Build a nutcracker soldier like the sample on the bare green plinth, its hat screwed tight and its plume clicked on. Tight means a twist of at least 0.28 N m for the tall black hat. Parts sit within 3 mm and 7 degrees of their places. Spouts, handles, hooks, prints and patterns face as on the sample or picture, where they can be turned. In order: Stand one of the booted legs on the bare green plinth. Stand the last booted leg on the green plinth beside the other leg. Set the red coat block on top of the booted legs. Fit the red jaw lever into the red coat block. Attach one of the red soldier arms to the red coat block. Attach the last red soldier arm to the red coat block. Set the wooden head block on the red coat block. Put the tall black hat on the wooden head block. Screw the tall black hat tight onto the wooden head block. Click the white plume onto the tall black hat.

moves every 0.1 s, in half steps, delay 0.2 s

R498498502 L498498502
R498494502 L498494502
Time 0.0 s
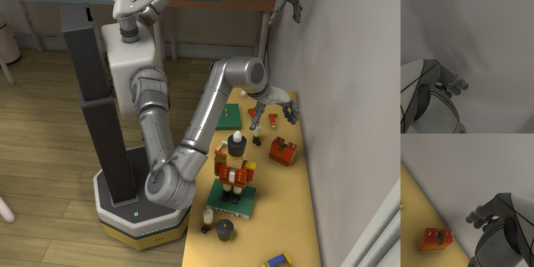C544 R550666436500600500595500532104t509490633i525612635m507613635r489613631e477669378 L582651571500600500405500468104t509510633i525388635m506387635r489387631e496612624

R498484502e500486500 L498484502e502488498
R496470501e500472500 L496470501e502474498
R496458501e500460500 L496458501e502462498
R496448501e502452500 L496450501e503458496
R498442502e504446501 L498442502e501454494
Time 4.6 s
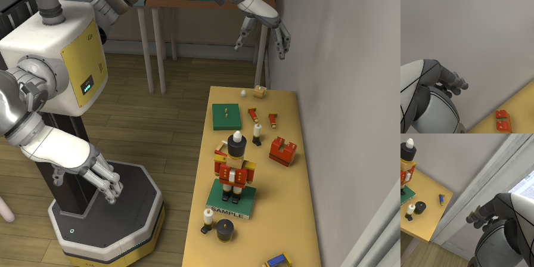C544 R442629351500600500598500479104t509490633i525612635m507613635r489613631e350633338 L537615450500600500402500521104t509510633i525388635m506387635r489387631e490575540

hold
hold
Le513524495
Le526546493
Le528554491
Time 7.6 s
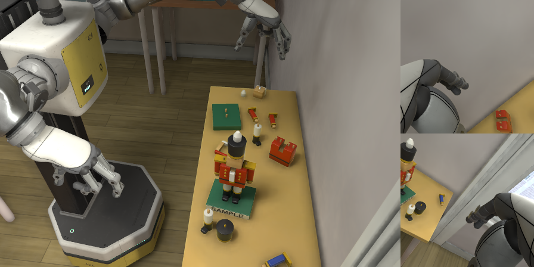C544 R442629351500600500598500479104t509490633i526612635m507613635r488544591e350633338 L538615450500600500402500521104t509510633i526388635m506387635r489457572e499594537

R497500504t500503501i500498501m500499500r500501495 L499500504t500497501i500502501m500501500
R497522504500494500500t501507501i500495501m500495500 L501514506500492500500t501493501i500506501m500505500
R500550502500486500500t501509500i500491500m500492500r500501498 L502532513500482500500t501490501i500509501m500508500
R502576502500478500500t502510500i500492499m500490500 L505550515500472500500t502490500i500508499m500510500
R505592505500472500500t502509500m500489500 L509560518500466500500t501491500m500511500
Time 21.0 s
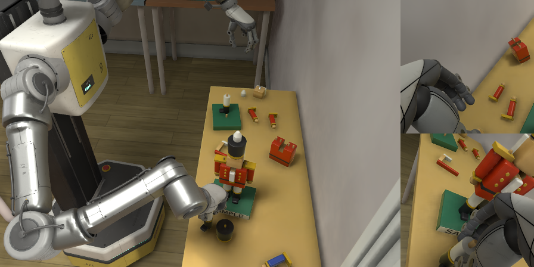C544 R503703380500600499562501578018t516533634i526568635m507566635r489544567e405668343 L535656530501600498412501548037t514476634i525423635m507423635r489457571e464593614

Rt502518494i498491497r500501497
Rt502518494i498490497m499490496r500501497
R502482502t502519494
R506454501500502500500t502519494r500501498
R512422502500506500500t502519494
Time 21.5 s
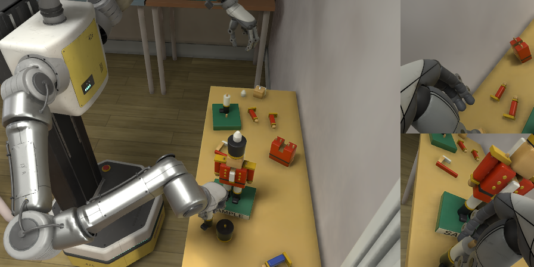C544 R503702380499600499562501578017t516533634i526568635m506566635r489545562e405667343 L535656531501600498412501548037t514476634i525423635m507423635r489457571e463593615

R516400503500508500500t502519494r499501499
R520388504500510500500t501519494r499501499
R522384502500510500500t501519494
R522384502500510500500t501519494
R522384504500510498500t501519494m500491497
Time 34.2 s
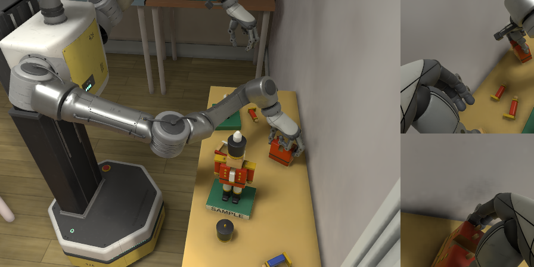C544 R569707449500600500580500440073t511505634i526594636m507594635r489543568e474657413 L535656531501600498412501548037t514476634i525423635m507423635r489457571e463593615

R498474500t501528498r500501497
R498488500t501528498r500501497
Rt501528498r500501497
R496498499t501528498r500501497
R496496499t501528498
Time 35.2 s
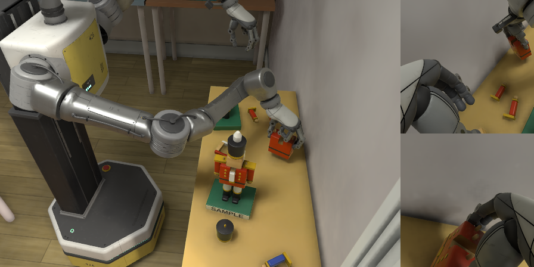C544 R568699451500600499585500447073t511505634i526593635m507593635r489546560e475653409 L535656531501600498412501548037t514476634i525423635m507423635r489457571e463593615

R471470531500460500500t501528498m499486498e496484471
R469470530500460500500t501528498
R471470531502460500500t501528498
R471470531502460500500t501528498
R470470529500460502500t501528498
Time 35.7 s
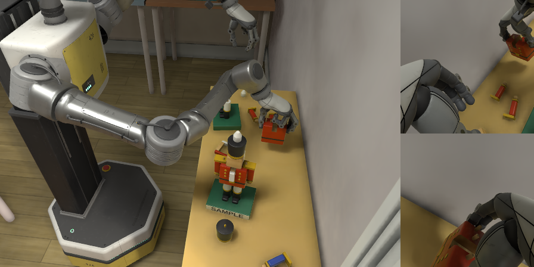C544 R560691459501600499598499480073t511505634i526593635m507593635r489546560e473650400 L535656531501600498412501548037t514476634i525423635m507423635r489457571e463593615

R469472530500460502500t501528498
R471472531502460500500t501528498
R471472531502460500500t501528498
R469474532502460500500t501528498e500480490
R469474532500460500500t501528498
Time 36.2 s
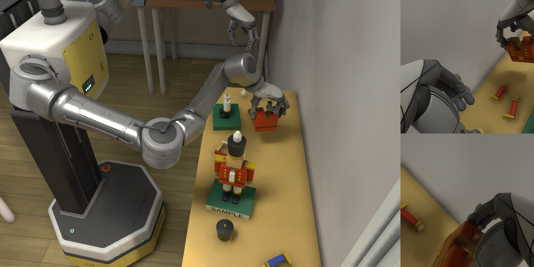C544 R553684468501600500599500517073t511505634i526593635m507593635r489546560e472647395 L535656531501600498412501548037t514476634i525423635m507423635r489457571e463593615

R469474530500460500500t501528498
R469476532502460500500t501528498
R469478532502460500500t501528498
R469480532500460500500t501528498
R469480534500460500500t501528498
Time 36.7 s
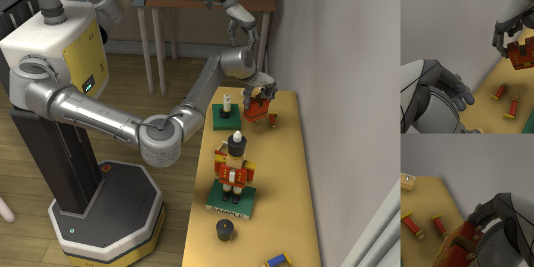C544 R546679476501600500588500548073t511505634i526593635m507593635r489546560e472642392 L535656531501600498412501548037t514476634i525423635m507423635r489457571e463593615

R467480534500460502500t501528498
R467482534502460502500t500528498
R467484534502462500500t500528498
R469484534500462500500t500528498
R466484536500460500500t500528498
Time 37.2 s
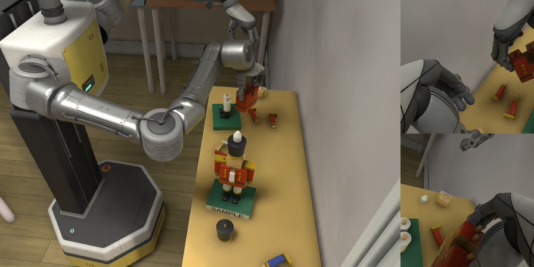C544 R538675486500600500561500579073t511505634i526593635m507593635r489546560e473639394 L535656531501600498412501548037t514476634i525423635m507423635r489457571e463593615

R466486536500460500500t500528498
R467488534500460500500t500528498
R467488534500460502500t500528498
R467490534500462502500t500528498
R469492534500464500500t500528498
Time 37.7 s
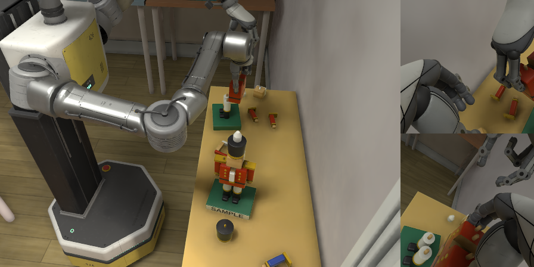C544 R530672496501600499529500596073t511505634i526593635m507593635r489546560e475637399 L535656531501600498412501548037t514476634i525423635m507423635r489457571e463593615

R472496529502468500500t500528498
R477504522500474500500t500528498
R485512511500484500500t500528498
R491516506500492500500t500528498
R496512499t500528498
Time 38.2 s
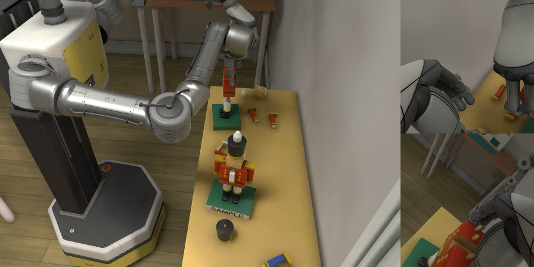C544 R523672504501600500500500600073t511505634i526593635m507593635r489546560e477637407 L535656531501600498412501548037t514476634i525423635m507423635r489457571e463593614

Rt500528498
Rt500528498
Rt500528498
R496498499t500532496i499485499m500484497e502492502
R496506499t501536496i499483499m500482497e500502502
R496514497500502500500t501536495e498510500
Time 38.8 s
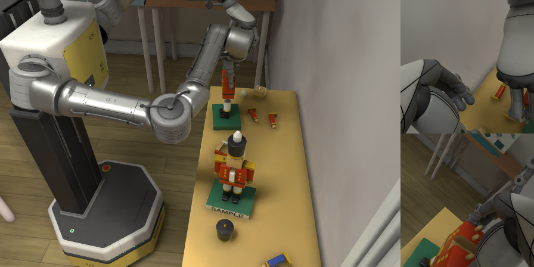C544 R523674504501600500498500600073t511505634i526593635m507593635r489546560e477638408 L535656531501600498412501548037t514476634i525423635m507423635r489457571e463593614

R496518497t501536495m499481497
R498516498t501536495
R496514499t501536495
R496510499t501536495
R496508499t501536496
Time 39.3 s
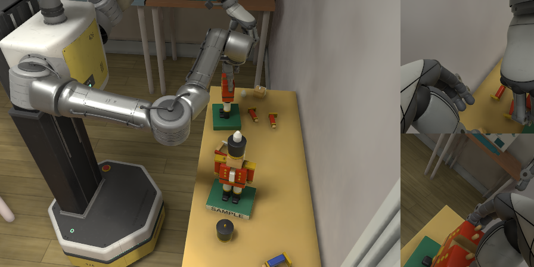C544 R523678504500600499499501600072t511505634i526593635m507593635r489546560e477640407 L535656531501600498412501548037t514476634i525423635m507423635r489457571e463593614

Rt501536496
Rt501536496
Rt501536495
Rt501542494i498480499m499479496
R498510500t502545492i498478498m499477495
R498516500t502546492
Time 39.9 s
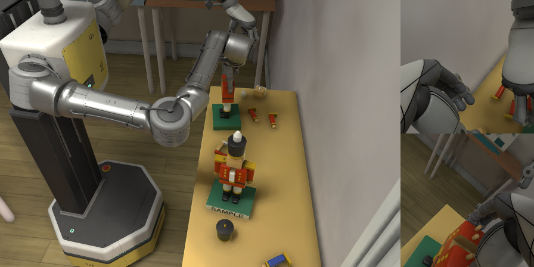C544 R522679504501600500499500600072t511505634i526593635m507593635r489546560e477641407 L535656531501600498412501548037t514476634i525423635m507423635r489457571e464593614

R496518497t502546491
R496520497t502546491
R498522498t502546491
R498524498t502546491
Rt504547492
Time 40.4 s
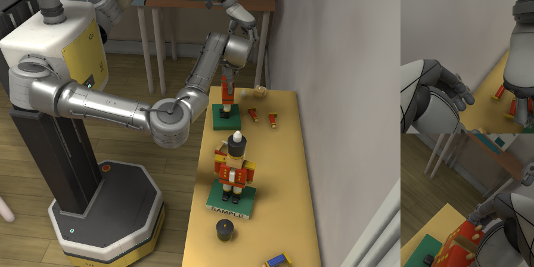C544 R522681504501600500499500600072t511505634i526593635m507593635r489546560e477642407 L535656531501600498412502548037t514476634i525423635m507423635r489457571e464593614

Rt504547492
Rt504547492
R496522497t504547492
R496520497t502536496i499484499m500483497
R496510499t500512500i500494500m500494500
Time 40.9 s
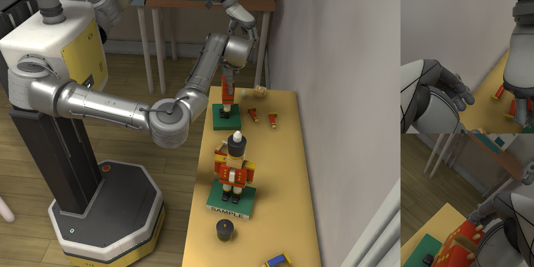C544 R523682504501600500499500600072t511505634i526593635m507593635r489546560e477642408 L535656531501600498412502548037t514476634i525423635m507423635r489457571e464593614

R496498499500500500500t500499500i500501500m500500501
R496496499m500501500
Ri500501500
Rt500501500i500501500m500501499
R496492499t500498500i500503500m500502500
R496468499t499496500i500507500m500507500r500499503
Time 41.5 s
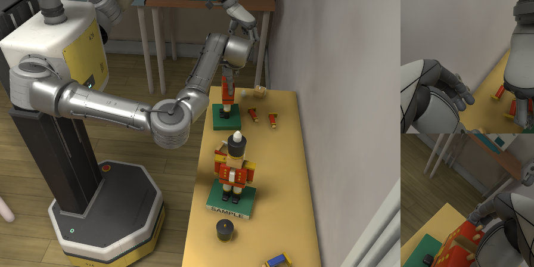C544 R523681505501600500499500600077t511502633i526595635m507595635r489546560e477642407 L535656531501600498412501548037t514476634i525423635m507423635r489457571e464593614

R498440498500502500500t499495500i500507500m500508500r500498506
R497412493500508500500t500499500m500505500r500498508
R495396485500516500500r500498507e502436488 L495498495t500499500i500501500m500502500
R493406462500528500500t500502500r500499505 L490494471i500499500m500501500
R493428435500536500500 L481492443t500494499i500502500m500503499
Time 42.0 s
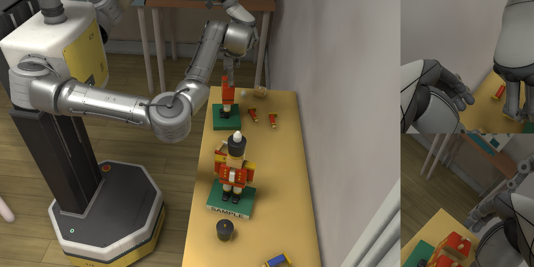C544 R523670504501600500502500600089t510497633i526602635m507602635r489544566e477636407 L535656531501600498412501548037t514476634i525423635m507423635r489457571e463593615

R490456408502538500500 L474496415502500500500t500500501i501500500m500501500
R489474392502540500500 L469500400t500500501m500501500e550478437
R489488385500538500500e454494403 L467510393t500493499i500504500m500504499r500500499e554478425
R489492385500536502500 L466520397500502500500t500499500i500501500m500501500r500500501e557486422
R488496387500536502500r500500501 L467536403i500501500m500499500r500500501e559494418
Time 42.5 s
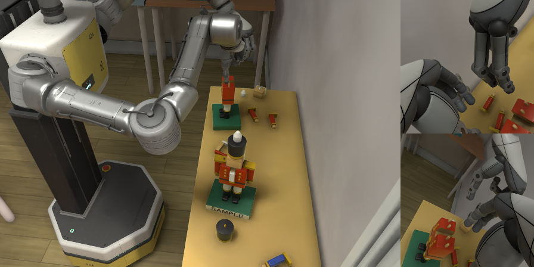C544 R521654486501600500532499595087t510499633i526602635m507602635r489543571e471627388 L531655515500600499412501548034t514474634i526423635m507425635r489457571e472589605

R488500387500536502500 L470550408500502500500
R488502387500536500500 L473562413
R489502392500534500500 L476570420
R490504408500530502500 L476580428500502498500
R492506427498524502500 L478586436
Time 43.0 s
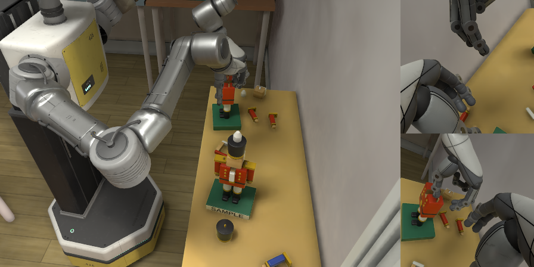C544 R518653453501600501564499576087t510499633i526602635m507602635r489543572e455626365 L523668488500600499413500549031t515473634i526425635m507425635r489457572e486587584

R496508450498516500500 L479588443500502500500
R496508469498510500500 L481590445e539554420
R497504487500506502500 L482590447
L484584450
R498500502 L486572458
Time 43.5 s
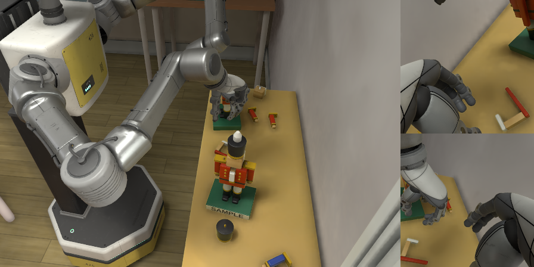C544 R517655438501600500576499565087t510499633i526602635m507602635r489543572e444627354 L518689472500600500413500550032t515473634i526425635m507425635r489457572e498598563

L488560469
L491542482
L495528493500502500500
L496512499
L498504502
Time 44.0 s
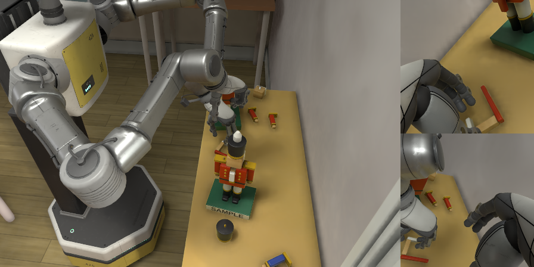C544 R517656437500600500577500564087t510499633i526602635m507602635r489543572e444627354 L515708462500600500414500550032t515473634i526425635m507425635r489457572e503612550

hold
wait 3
R499498504
L499496504
R499498504
hold
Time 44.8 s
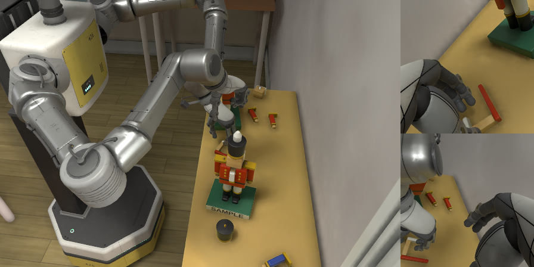C544 R517656438500600500577500564087t510499633i526602635m507602635r489543572e444627354 L515709462500600500414500551032t515473634i526425635m507425635r489457572e503613549

hold
hold
L498518500t501496500i500503500m500503500
L496538499500500498500i500504500m500504500
L498544502i500504500m500504500
L498536502t500497499i499501500m500501500r500500499
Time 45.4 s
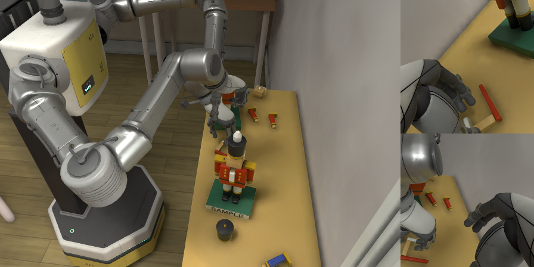C544 R517656438500600500577500564087t510499633i526602635m507602635r489543572e444627354 L515710462500600500414500551030t515472634i526426635m507426635r489457572e504614549

L498526502t501491498i499503499m500503499r500500498
L498516502t500498500i500502500m500502500r499500500
L498508502t500499501i500503501m500504501r500500501
Lt500500501i500502501m500503501
Lt500497500i500505500m500505500
